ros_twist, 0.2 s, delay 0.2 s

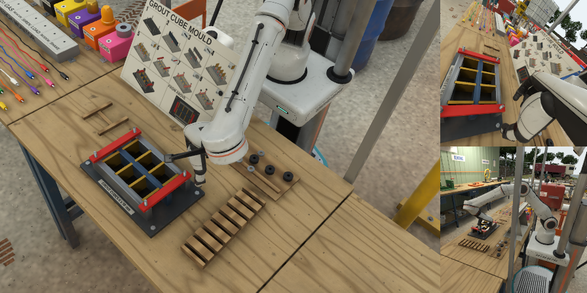R 597 112 102, 3 -1 -100, -54 -84 -1, 45, tips 22 19 176, 21 110 174, 9 62 106, -14 57 94, -30 56 85. Base. Camera 1090 584 1011, -50 -40 -77, -69 72 7

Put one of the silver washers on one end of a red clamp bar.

twist: {linear: {x: -0.143, y: 0.024, z: -0.021}, angular: {x: 0.01, y: 0.02, z: -0.88}}
gripper: {position: 0.027}
thumb: {thumb_x: 0.004, thumb_y: 0.014, thumb_z: -0.012}
index: {index_x: 0.002, index_y: -0.018, index_z: 0.002}
middle: {middle_x: 0.000, middle_y: 0.000, middle_z: 0.000}
ring: {ring_x: 0.000, ring_y: 0.000, ring_z: 0.000}
little: {little_x: 0.000, little_y: 0.000, little_z: 0.000}
cmd_vel: {linear: {x: 0.000, y: 0.000}, angular: {z: 0.00}}
